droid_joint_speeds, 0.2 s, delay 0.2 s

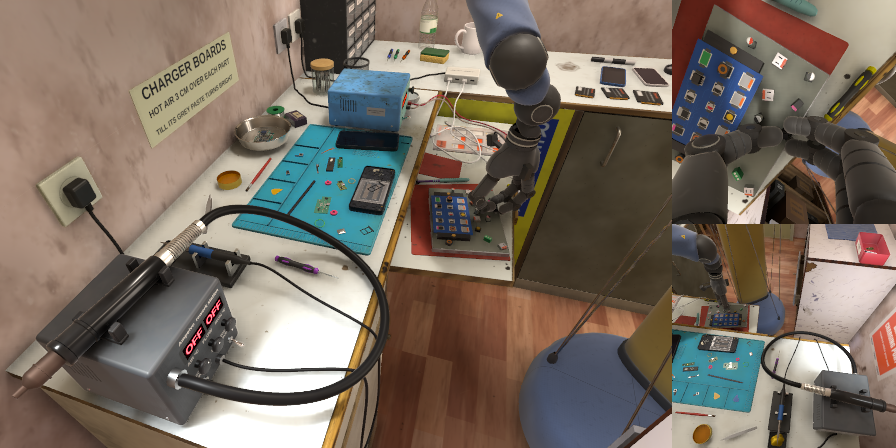R joints 74 58 -123 130 -61 -38 -23, 397 -339 790, 2 -9 -100, -100 0 -2, 1, tips 0 -13 159, 15 9 159, -15 12 161. Torso joints 852. Base. Camera 943 228 1382, -21 -72 -66, -95 31 -4

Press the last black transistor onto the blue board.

[0.17, 0.02, -0.04, -0.10, 0.13, 0.13, -1.23, 1.00, 0.000, 0.000, 0.000, 0.000, 0.000, 0.000, 0.000, 0.000, 0.000, 0.000, 0.000, 0.000, 0.00]
